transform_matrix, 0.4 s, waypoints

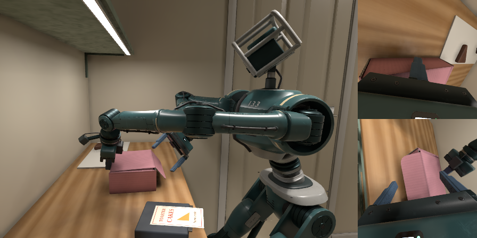R 424 -38 935, 69 51 -52, 59 2 80, 110. L 632 -31 913, 12 -43 -90, -3 -90 43, 0. Base. Camera 510 817 1224, -16 -97 -16, -99 16 2
right matrix: -0.420 0.593 0.687 0.424 0.860 0.020 0.509 -0.038 0.288 0.805 -0.519 0.935; gripper: 0.110
left matrix: 0.993 -0.026 0.119 0.632 0.027 -0.905 -0.425 -0.031 0.118 0.425 -0.897 0.913; gripper: 0.000
base: 0.000 0.000 0.000

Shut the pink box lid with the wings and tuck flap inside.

right matrix: -0.418 0.595 0.686 0.447 0.861 0.018 0.509 -0.038 0.291 0.803 -0.520 0.918
left matrix: 0.993 -0.026 0.118 0.632 0.027 -0.905 -0.425 -0.031 0.118 0.425 -0.897 0.912
